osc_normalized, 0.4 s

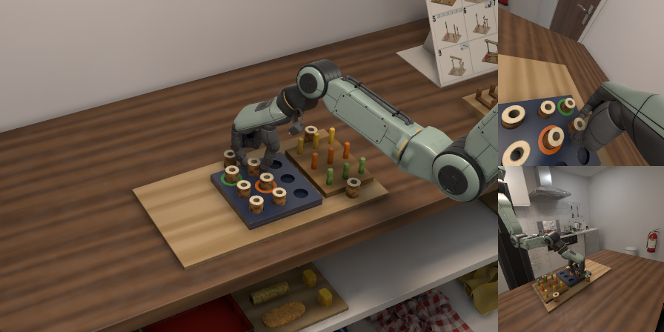R 638 238 58, 0 0 -100, 78 63 0, 12, tips 20 32 149, 21 75 150, 8 53 81, -13 50 72. Camera -551 975 1174, 66 -41 -63, -50 -87 3

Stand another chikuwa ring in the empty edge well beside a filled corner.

[0.000, 0.000, -0.012, 0.000, 0.000, 0.000, 0.81, -0.004, -0.037, 0.006, -0.004, 0.032, 0.009, 0.000, 0.000, 0.000, 0.000, 0.000, 0.000]
